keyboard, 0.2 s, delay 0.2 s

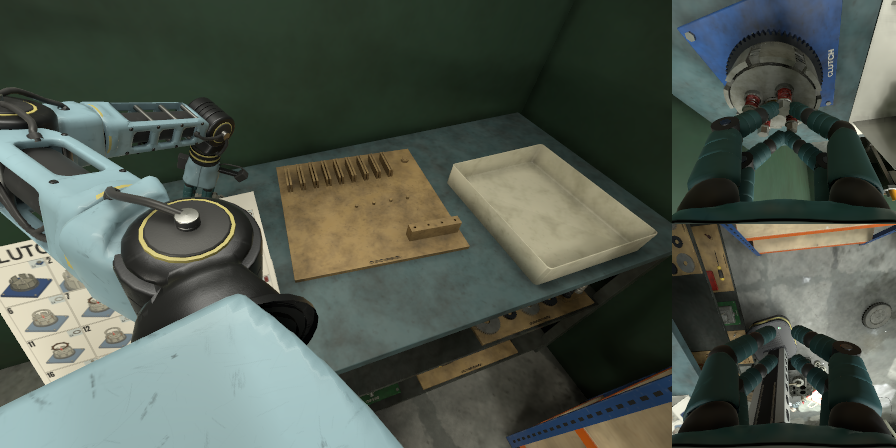R 462 366 -100, 0 100 0, 25 0 -97, 15, tips 19 -16 131, 19 15 131, -19 16 131, -19 -16 131. L -322 520 527, -39 92 -1, 4 0 -100, 7, tips 19 11 130, 19 -11 131, -19 -4 130, -19 6 130. Base. Head 58 49. Camera 640, 0 75 66, 100 0 0

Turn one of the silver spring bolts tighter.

L> w1 e3 x7
